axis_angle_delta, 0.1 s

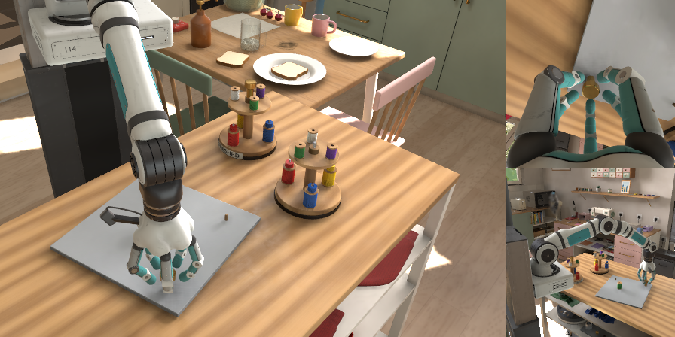R 762 -42 54, 0 0 -100, 2 100 0, 43, tips 0 -30 146, 28 -9 146, 17 23 146, -17 24 147, -28 -9 147. Base. Camera 1370 -234 754, -69 41 -59, 48 88 5

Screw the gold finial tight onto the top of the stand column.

position: 0.0 0.0 -0.5; rotation: -0.10 -0.99 0.07 0.1; gripper: 4.3; thumb: 0.0 0.0 0.0; index: 0.0 0.0 0.0; middle: 0.0 0.0 0.0; ring: 0.0 0.0 -0.1; little: 0.0 0.0 0.0
base: 0.0 0.0 0.0
